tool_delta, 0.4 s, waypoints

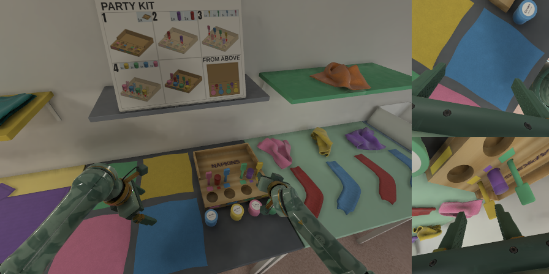R 254 593 403, 7 58 81, -96 -19 21, 48. L -198 538 255, 29 94 18, 53 -1 -85, 110. Base. Head -12 42. Camera 708, 0 67 74, 100 0 0

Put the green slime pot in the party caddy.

R508493477519519543504 B500500500
